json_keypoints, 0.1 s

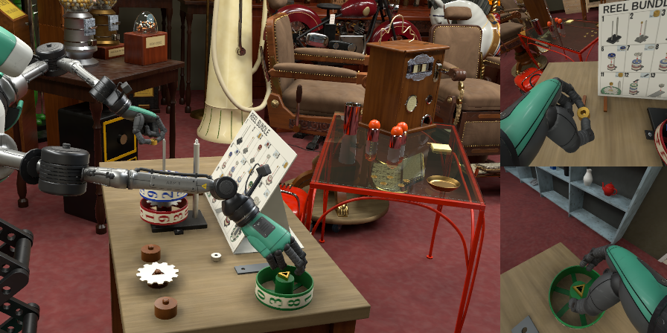R 738 -527 88, 42 22 -88, 46 -89 0, 60, tips 15 10 124, 24 84 125, 6 85 125, -10 40 66, -21 39 60. L 528 101 160, 23 -40 -89, -90 -44 -3, 8, tips 18 -30 107, 18 -61 109, 6 -45 63, -10 -43 56, -22 -41 51. Base. Camera 308 -1595 736, 28 89 -35, 96 -28 5
{"right": {"points": [688.0, -552.6, 194.0, 719.6, -491.1, 88.1, 756.2, -562.1, 87.9], "thumb": [15.0, 9.5, 124.4], "index": [23.6, 84.2, 125.2], "middle": [6.0, 84.6, 125.2], "ring": [-9.6, 40.1, 66.1], "little": [-21.5, 38.9, 60.0]}, "left": {"points": [500.2, 150.0, 266.1, 515.3, 95.2, 159.4, 540.1, 107.5, 160.3], "thumb": [17.7, -30.1, 107.0], "index": [17.8, -61.1, 108.8], "middle": [6.3, -44.6, 62.8], "ring": [-9.8, -43.0, 56.0], "little": [-21.7, -41.3, 50.7]}, "base": [0.0, 0.0, 0.000]}

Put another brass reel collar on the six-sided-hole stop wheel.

{"right": {"points": [687.8, -552.5, 193.2, 719.2, -491.0, 87.2, 755.8, -562.0, 87.0], "thumb": [15.1, 8.8, 124.4], "index": [23.6, 84.3, 125.2], "middle": [6.0, 85.0, 125.1], "ring": [-9.7, 40.1, 66.2], "little": [-21.2, 39.7, 59.9]}, "left": {"points": [496.4, 97.5, 292.7, 515.1, 44.7, 186.1, 533.1, 53.3, 186.8], "thumb": [16.3, -35.1, 103.0], "index": [19.8, -50.0, 102.8], "middle": [6.3, -44.6, 62.7], "ring": [-9.9, -43.2, 55.9], "little": [-21.3, -41.4, 50.6]}, "base": [-0.1, 0.0, 0.000]}
